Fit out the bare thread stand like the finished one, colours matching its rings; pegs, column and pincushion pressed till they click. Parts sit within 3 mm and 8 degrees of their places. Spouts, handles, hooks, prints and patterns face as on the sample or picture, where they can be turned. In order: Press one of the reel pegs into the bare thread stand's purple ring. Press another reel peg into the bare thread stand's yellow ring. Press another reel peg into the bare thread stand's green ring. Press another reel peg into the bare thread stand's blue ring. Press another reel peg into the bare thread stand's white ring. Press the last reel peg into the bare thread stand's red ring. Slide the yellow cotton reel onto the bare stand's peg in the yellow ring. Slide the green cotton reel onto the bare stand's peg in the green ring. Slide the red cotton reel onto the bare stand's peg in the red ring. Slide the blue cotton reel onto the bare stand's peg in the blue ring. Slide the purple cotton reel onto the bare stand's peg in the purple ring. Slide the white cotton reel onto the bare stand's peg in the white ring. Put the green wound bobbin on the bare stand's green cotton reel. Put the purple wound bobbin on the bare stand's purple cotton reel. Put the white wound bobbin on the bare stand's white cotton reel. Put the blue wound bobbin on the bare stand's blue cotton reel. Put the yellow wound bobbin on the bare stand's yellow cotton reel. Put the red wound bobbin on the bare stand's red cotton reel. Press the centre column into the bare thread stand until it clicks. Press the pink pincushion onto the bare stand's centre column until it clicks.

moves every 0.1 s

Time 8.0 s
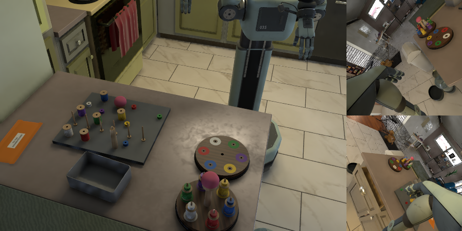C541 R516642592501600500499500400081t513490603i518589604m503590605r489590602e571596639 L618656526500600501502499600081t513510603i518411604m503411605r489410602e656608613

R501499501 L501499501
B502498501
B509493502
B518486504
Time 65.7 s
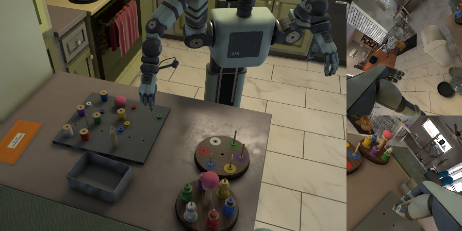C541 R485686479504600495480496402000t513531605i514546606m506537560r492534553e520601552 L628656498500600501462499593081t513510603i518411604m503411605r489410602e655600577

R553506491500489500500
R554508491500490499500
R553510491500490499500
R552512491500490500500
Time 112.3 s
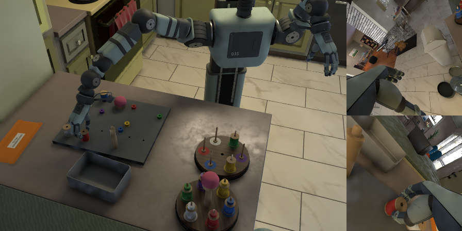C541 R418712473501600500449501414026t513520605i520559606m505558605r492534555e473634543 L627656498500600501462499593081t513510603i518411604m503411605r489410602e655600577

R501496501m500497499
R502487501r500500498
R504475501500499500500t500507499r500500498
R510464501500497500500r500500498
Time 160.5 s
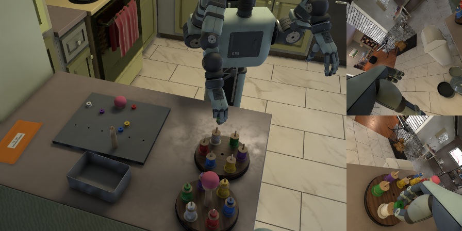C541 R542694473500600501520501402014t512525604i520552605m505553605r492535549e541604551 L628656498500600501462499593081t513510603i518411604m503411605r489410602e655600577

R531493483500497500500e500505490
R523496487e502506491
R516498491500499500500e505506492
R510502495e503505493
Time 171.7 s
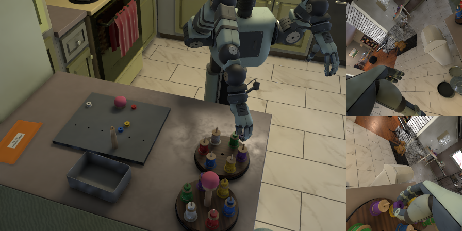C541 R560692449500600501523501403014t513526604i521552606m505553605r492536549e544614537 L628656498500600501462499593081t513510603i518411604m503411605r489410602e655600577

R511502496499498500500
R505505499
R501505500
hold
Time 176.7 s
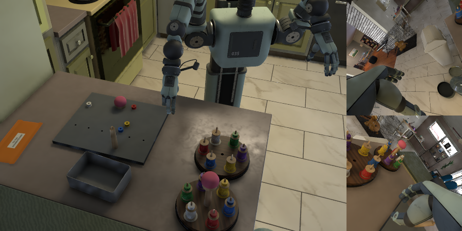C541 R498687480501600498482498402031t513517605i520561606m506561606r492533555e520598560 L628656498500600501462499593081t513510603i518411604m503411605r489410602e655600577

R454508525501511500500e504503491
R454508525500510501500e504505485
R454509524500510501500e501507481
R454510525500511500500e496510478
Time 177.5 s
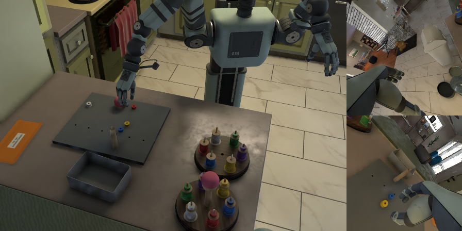C541 R458696500501600500453500411031t513517605i520561606m506561606r492533555e511604549 L628656498500600501462499593081t513510603i518411604m503411605r489410602e655600577

R455512525500509500500
R455513525500509500500
R455513525500509500500
R455514525501508501500
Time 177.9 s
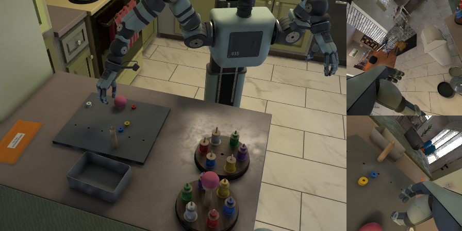C541 R435703512502600499440500420031t513517605i520561606m506561606r492533555e496609550 L627656498500600501462499593081t513510603i518411604m503411605r489410602e655600577

R455514525501508501500
R459514522500507500500
R464514520500505500500
R474511516500504500500
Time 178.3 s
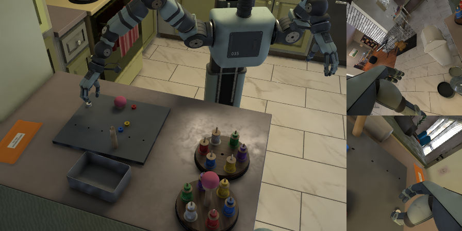C541 R416710521502600500432501426031t513517605i520561606m506561606r492533555e481616553 L627656498500600501462499593081t513510603i518411604m503411605r489410602e655600577

R483508511
R492504505500501501500
R499501502
hold
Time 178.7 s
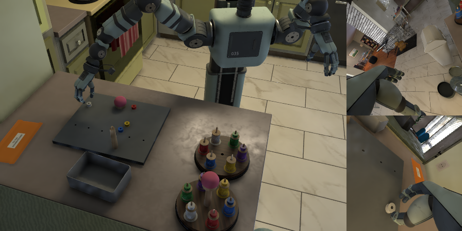C541 R411713524501600500430501428031t513517605i520561606m506561606r492533555e477619554 L627656498500600501462499593081t513510603i518411604m503411605r489410602e655600577

hold
hold
hold
hold
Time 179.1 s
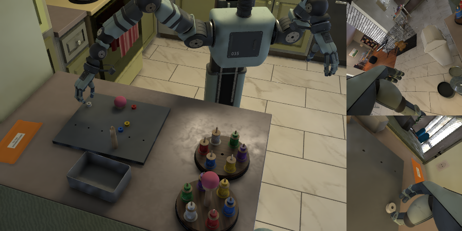C541 R411713524501600500430501428031t513517605i520561606m506561606r492533555e477619554 L628656498500600501462499593081t513510603i518411604m503411605r489410602e655600577

R502499501
hold
hold
hold
R501507500
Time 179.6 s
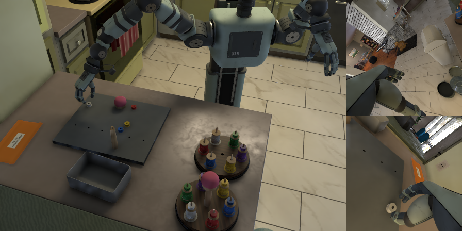C541 R412713524501600500430501428031t513517605i520561606m506561606r492533555e477619554 L628656498500600501462499593081t513510603i518411604m503411605r489410602e655600577

R501515500499500500500t500502500i500498500m500498500
R501515501t500505499i500496499m500497499
R501509501t500502500i500498500m500498500
hold
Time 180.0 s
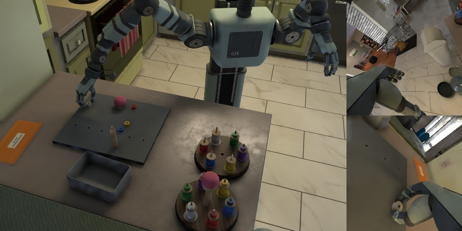C541 R412718523502600499430501428026t513520604i520558605m506559605r492533555e475622554 L627656498500600501462499593081t513510603i518411604m503411605r489410602e655600577

hold
Rt500501500i500498500m500498500
Rt500505500i500494500m500495500
Ri500494500m500494500
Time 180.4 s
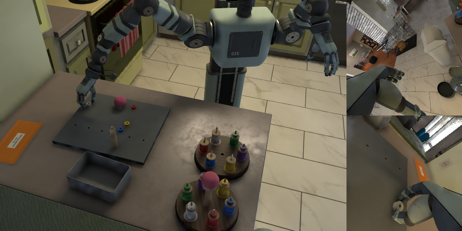C541 R412719523501600499430501428025t513520604i520558606m506558606r492533555e475622554 L628656498500600501462499593081t513510603i518411604m503411605r489410602e655600577

Rt500505500i500494500m500494500
Rt500504500i500494500m500494500
Rt500501500i500498500m500498500
Rt500505499i500497499m500498499
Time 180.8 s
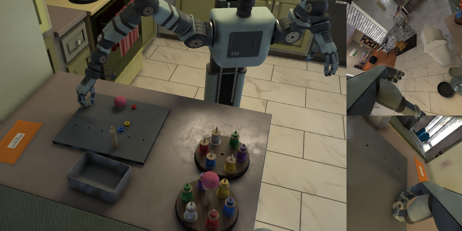C541 R412719523501600499430500428016t513523605i520551606m506552606r492533555e475622554 L627656498500600501462499593081t513510603i518411604m503411605r489410602e655600577

Rt501509497i499497498m499497498r500500498
R501498501
R504491500t501509498i499495499m500495499r500500497
R510482497500498500500m500495498
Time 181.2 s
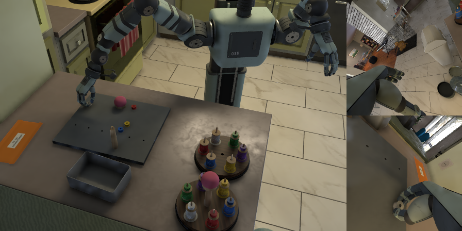C541 R412717523501600499430501428014t513525604i520552606m505552606r492534553e476621554 L627656498500600501462499593081t513510603i518411604m503411605r489410602e655600577

R524478491500496500500r500500498
R538478485500494500500t500508498r500500498
R546481481500492500500
R548484480500491500500m500496499r500501498
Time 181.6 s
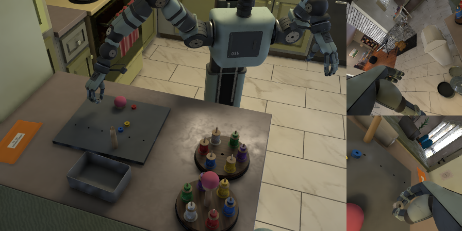C541 R427708517501600500437500422014t513524605i520551606m505551605r492534551e488613551 L628656498500600501462499593081t513510603i518411604m503411605r489410602e655600577

R548486480500491500500e539489483
R549487480500490500500e540492482
R550489479500489500500
R549489480500489500500r500501499
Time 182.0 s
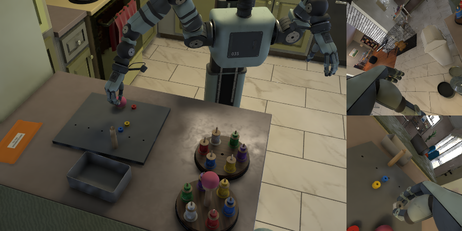C541 R448703508501600500450500413014t513524605i520551606m505551606r492535549e505608546 L628656498500600501462499593081t513510603i518411604m503411605r489410602e655600577

R549489480500489499500
R549490480499489499500
R549491480499488500500
R550491479500488500500
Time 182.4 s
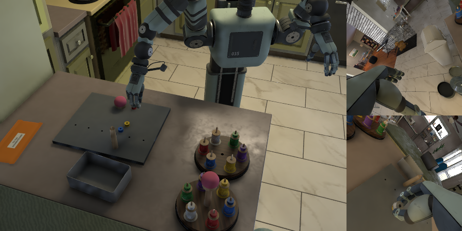C541 R470699499501600500466500406014t513524605i520551606m505551606r492535549e519604546 L628656498500600501462499593081t513510603i518411604m503411605r489410602e655600577

R550491479500488500500
R550492480500488500500
R549492480500488499500
R549492480500489499500
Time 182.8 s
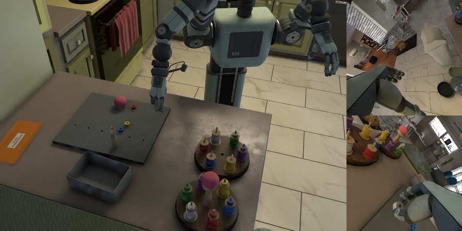C541 R489696491500600500481500402014t513524605i520551606m505551606r492535549e534604547 L628656498500600501462499593081t513510603i518411604m503411605r489410602e655600577

R549493480500489500500
R550493479500489500500
R549494479500490499500e511499507
R548495480500491499500e498494510
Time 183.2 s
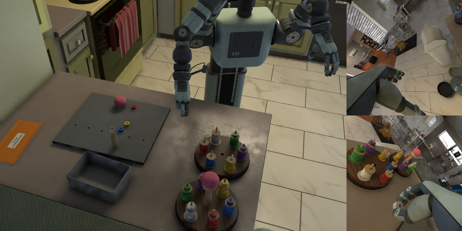C541 R514693480500600501500501400014t513524605i520551606m505551606r492535549e543605550 L628656498500600501462499593081t513510603i518411604m503411605r489410602e655600577

R545495482499491500500e498496506
R542496483499492500500e497498502
R536498485500494500500e493499499
R530498487500496500500e496501496
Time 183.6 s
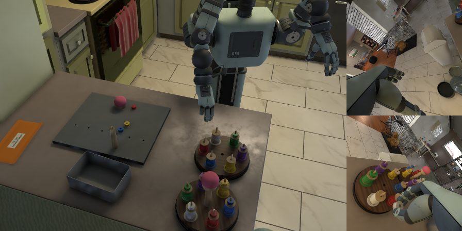C541 R533692472500600501512501401014t513524605i520551606m505551606r492535549e542604552 L628656498500600501462499593081t513510603i518411604m503411605r489410602e655600577

R522500491500497499500e501503495
R515502495e499503495
R508504498499499500500e495501495
R503506500499499500500e494501494
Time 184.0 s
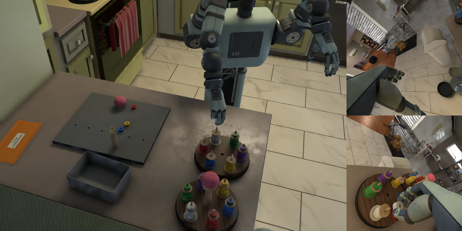C541 R540692469500600501515501401014t513524605i520551606m505551606r492535549e541604550 L628656498500600501462499593081t513510603i518411604m503411605r489410602e655600577

hold
hold
hold
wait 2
R499500501
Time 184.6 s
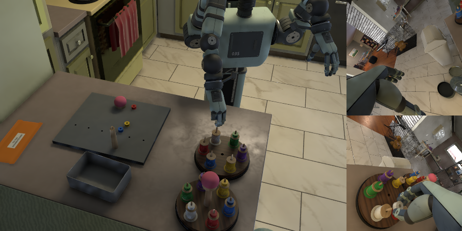C541 R541694469500600500515500401014t513524605i520551606m505551606r492535549e540604550 L628656498500600501462499593081t513510603i518411604m503411605r489410602e655600577

R498500501
hold
hold
hold
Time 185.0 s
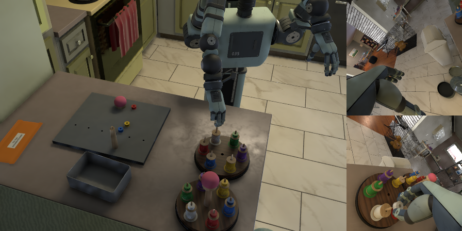C541 R540694469500600500515500401014t513524605i520551606m505551606r492535549e540604549 L628656498500600501462499593081t513510603i518411604m503411605r489410602e655600577

R500506501499500500500
R501512501498500500500t499508498m500496498
R501512501498500500500
R500511501
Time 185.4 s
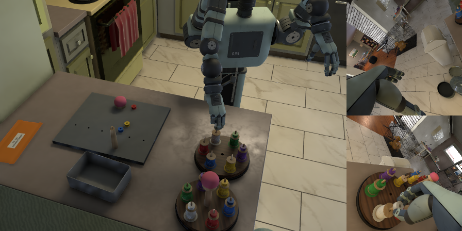C541 R540698469500600498515498401014t512524605i520551606m505551606r492535549e541606547 L628656498500600501462499593081t513510603i518411604m503411605r489410602e655600577

R499512502
R499513501
R500511501
R500507501t500506499i500496499m500497499
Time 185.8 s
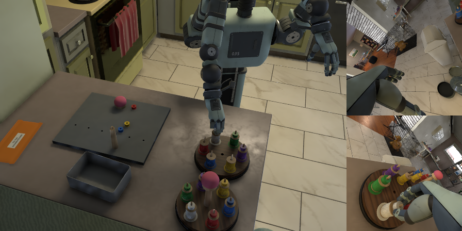C541 R540703469500600498515498401014t512524605i520551606m505552606r492535549e541608544 L628656498500600501462499593081t513510603i518411604m503411605r489410602e655600577

R499503501t500502500i500499500m500499500
R499501501t500499500i500501500m500501500
hold
Ri500501500m500501500
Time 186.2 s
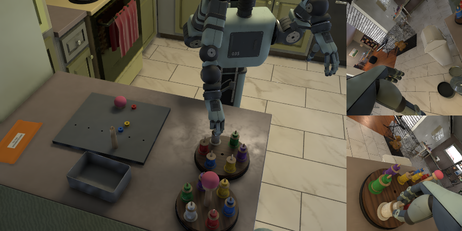C541 R540704469500600498515498401017t512523605i520552606m505553606r492535549e541608544 L628656498500600501462499593081t513510603i518411604m503411605r489410602e655600577

Rt500499500i500501500m500501500
R500500501t500497500i499504500m500503500
Rt501493499i499508499m500507499r500499502
Rt501495499r500499504
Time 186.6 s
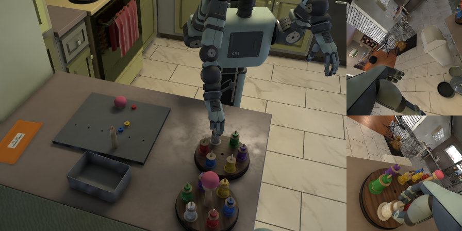C541 R540705469500600498515498401026t512519604i519557606m505557605r492535549e541608543 L628656498500600501462499593081t513510603i518411604m503411605r489410602e655600577

Rt501498500i500505500r500499505
Rt500501500r500499504
R500494501t500500501i501502500m500502500r500499503
R500485501r500500502
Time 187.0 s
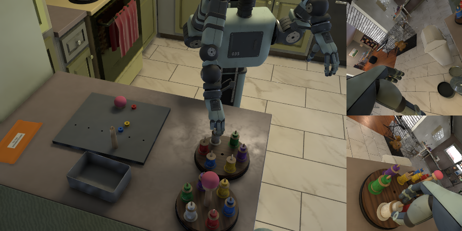C541 R540703469500600498515498401031t512518605i520561606m505561605r492534554e541608544 L628656498500600501462499593081t513510603i518411604m503411605r489410602e655600577

R496473502t500499500
R488462503
R476464506500499499500
R462476509
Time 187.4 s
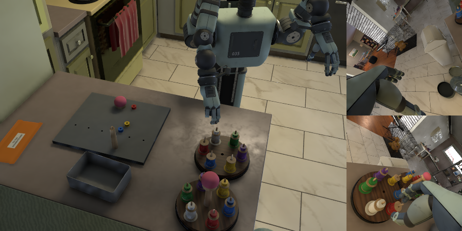C541 R533689470501600498516498401032t512517604i520562605m505561605r492534555e536602552 L628656498500600501462499593081t513510603i518411604m503411605r489410602e655600577

R452489510501499500500
R449499509501498500500
R448504509500498500500
R449507510500498501500
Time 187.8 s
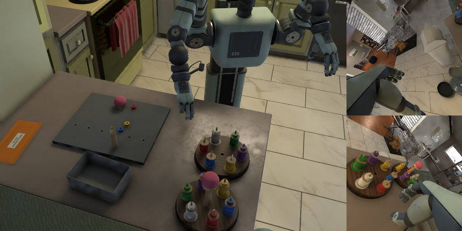C541 R514688473501600499518498402032t512517604i520562605m505561605r492534555e522601553 L628656498500600501462499593081t513510603i518411604m503411605r489410602e655600577

R449510511
R451512511500499500500
R452514511501498500500
R451515510
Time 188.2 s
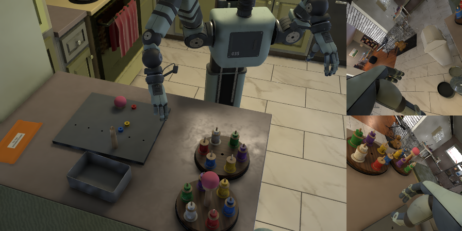C541 R488694478501600499521499402032t512517604i520562605m505561605r492534555e506604552 L628656498500600501462499593081t513510603i518411604m503411605r489410602e655600577

R452516510500498500500
R453517510500498501500
R454518511501499501500
R454519511501499500500
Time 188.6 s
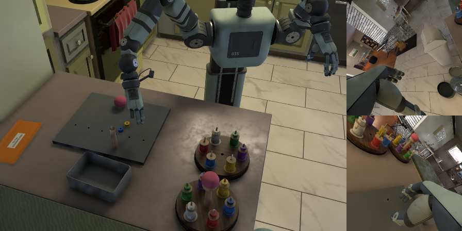C541 R467703482501600500524500403032t512517604i520562605m505561605r492534555e491611550 L628656498500600501462499593081t513510603i518411604m503411605r489410602e655600577

R457520510500499500500
R462519508500499500500
R471516507
R482513505500499501500
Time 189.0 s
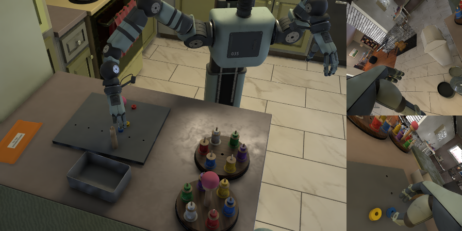C541 R452710484502600500525500403032t512517604i520562605m505561605r492534555e479621550 L627656498500600501462499593081t513510603i518411604m503411605r489410602e655600577

R491508503
hold
hold
hold
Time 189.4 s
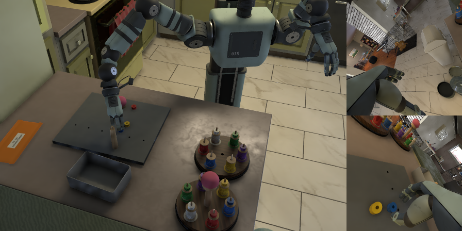C541 R450713485501600500526500403032t512517604i520562605m505561605r492534555e477623549 L628656498500600501462499593081t513510603i518411604m503411605r489410602e655600577

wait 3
R502498501
hold
hold
R501499501
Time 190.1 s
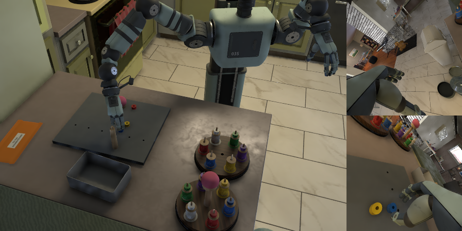C541 R450712485501600500526500403032t512517604i520562605m505561605r492534555e477623549 L628656498500600501462499593081t513510603i518411604m503411605r489410602e655600577

hold
R501501501
R501508501
R502514501t500502500i500498500m500499500
R501513501t500503500
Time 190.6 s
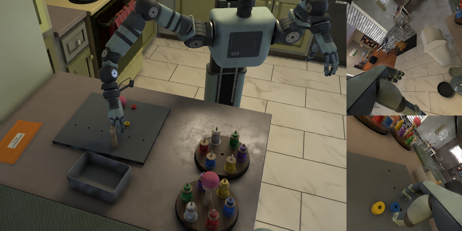C541 R450716485501600500526500403032t512517604i520561605m505561605r492534555e476625548 L628656498500600501462499593081t513510603i518411604m503411605r489410602e655600577

R501508501499500500500t501507499i499496500m500497500r500500498
R501503501t500501500i500498500m500498500r500499500
Rt500504500i500498500r500499500
Rt500498500i500501500r500500501
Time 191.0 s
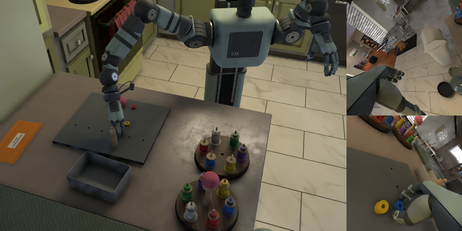C541 R450718484501600500526499403025t513521604i520558605m505559605r492534555e475626547 L627656498500600501462499593081t513510603i518411604m503411605r489410602e655600577

Rt500500501i500498500m500499500
Rt500503500i500495500m500496500
Rm500496500
Rt500506500i500495500m500495500
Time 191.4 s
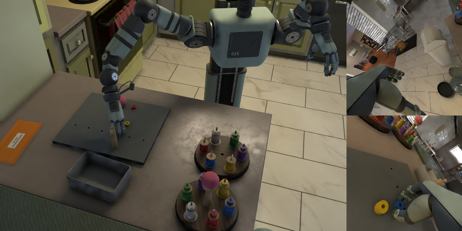C541 R450718484501600500526499403019t513524605i520554605m505555605r492534555e475626547 L627656498500600501462499593081t513510603i518411604m503411605r489410602e655600577

Ri500495500m500495500
Rt500499500i500499500m500495500
Rt500503499i500498499m500499500
Rt501508498i499497499m500499499r500500499
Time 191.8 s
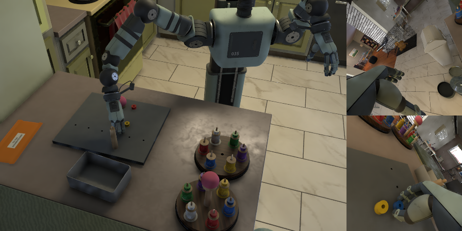C541 R450718484501600500526499403017t513524605i520553605m505553605r492534555e475626547 L628656498500600501462499593081t513510603i518411604m503411605r489410602e655600577

R502498501t501511497i499496499r500500497
R505491499m500498499
R512484495t501508498i499495499m500497499
R526481488500501500500r500500498
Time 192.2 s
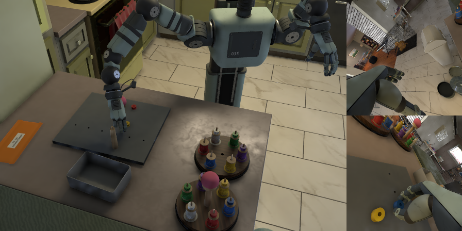C541 R454714482501600500525499403015t513526604i520553606m506554605r492534552e477624548 L627656498500600501462499593081t513510603i518411604m503411605r489410602e655600577

R538480480500502500500i499494498r500500498
R545481476500502500500
R547483476500503500500r500500498
R546484476500503500500
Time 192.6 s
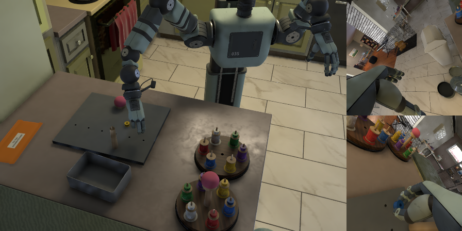C541 R471707473501600500522500402015t513526604i520553605m506553605r492534550e490616544 L628656498500600501462499593081t513510603i518411604m503411605r489410602e655600577

R546484476500503500500
R546484476500503500500i500495499r500501499
R547485476500503500500
R548486475500503500500
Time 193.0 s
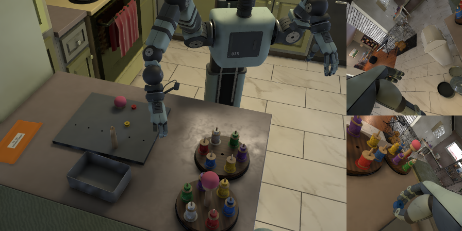C541 R494700461501600501517501401015t513526604i521553606m506553605r492535549e504612540 L628656498500600501462499593081t513510603i518411604m503411605r489410602e655600577

R547486475500503500500
R547486476500503500500
R546487476499503500500
R545488477499502500500
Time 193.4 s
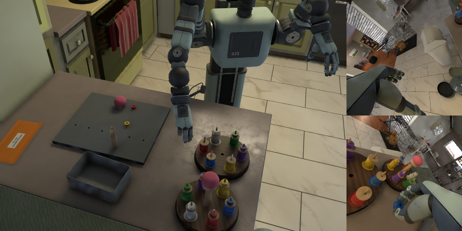C541 R515695450501600501512500401015t513526604i521553606m506553605r492535549e517612536 L628656498500600501462499593081t513510603i518411604m503411605r489410602e655600577

R542490479500502500500
R536492481
R530495485500501500500
R522497489
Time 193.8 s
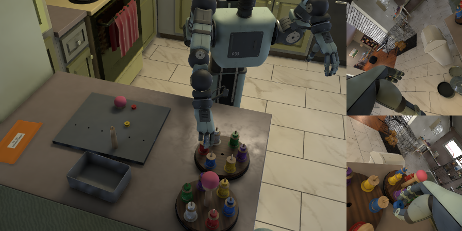C541 R530692442500600501510501401015t513526604i521553606m506553605r492535549e526615532 L628656498500600501462499593081t513510603i518411604m503411605r489410602e655600577

R515499493
R509503496
R504506499
R501504501
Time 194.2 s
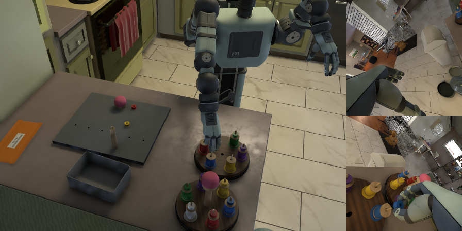C541 R533694440500600501510501401015t513526604i521553606m506553605r492535549e529617530 L628656498500600501462499593081t513510603i518411604m503411605r489410602e655600578

R499501501500501500500
hold
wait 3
R499500502
hold
